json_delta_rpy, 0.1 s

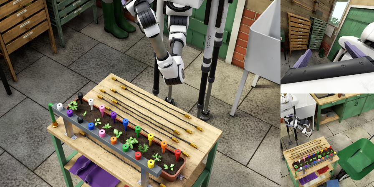R 490 -129 1394, -78 -63 -2, -54 65 54, 110. Base. Camera 1743 504 2199, -63 -30 -72, -43 90 -1

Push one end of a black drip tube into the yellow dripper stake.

{"arm": {"position": {"x": 29.9, "y": 7.9, "z": -10.7}, "rotation": {"roll": -0.5, "pitch": 1.5, "yaw": 5.5}}}
